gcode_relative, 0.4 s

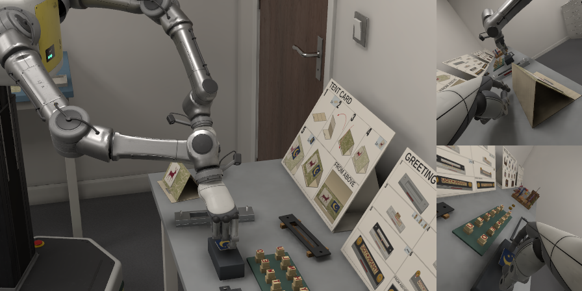R 720 -656 60, 3 -2 -100, 40 -92 3, 19, tips 16 27 122, 17 75 124, 7 48 68, -11 46 60. L 620 -229 11, 2 -22 -98, -41 89 -21, 0, tips 27 -85 103, 31 -119 131, 5 -44 70, -11 -41 63. Base. Camera 832 -2086 969, -8 91 -42, 100 9 -1

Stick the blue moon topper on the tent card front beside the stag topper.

T1 G91 G1 X-0.6 Y-0.2 Z15.2 A0.0 B0.0 C0.0 S3.8
T1 M100 (thumb) -0.9 0.3 -0.2
